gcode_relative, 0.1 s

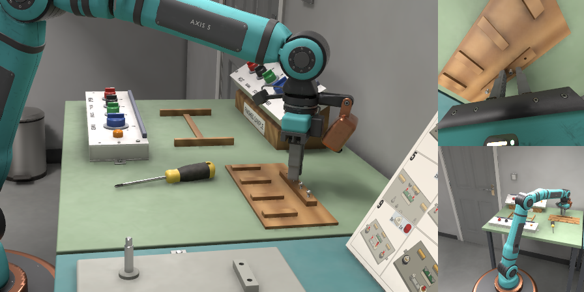R 809 -114 36, 0 0 -100, 19 98 0, 22. Base. Camera 774 -1249 448, -10 95 -31, 99 11 4

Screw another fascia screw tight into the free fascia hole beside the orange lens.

G91 G1 X0.0 Y0.0 Z0.0 A0.0 B0.0 C0.0 S0.0
